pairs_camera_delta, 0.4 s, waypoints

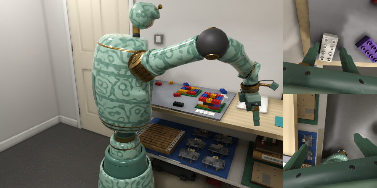R 476 92 920, 26 89 37, -19 42 -89, 110. L 88 -143 1941, 1 94 34, -65 27 -71, 49. Base. Camera 571, -1 -94 -35

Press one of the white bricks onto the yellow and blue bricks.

R: position x=+0 y=+0 z=+0 | L: position x=+0 y=+0 z=+0 rotation rx=+0.0 ry=+0.1 rz=+0.0 grip=-40 | base forward=+0 left=+0 turn_left=+0.0
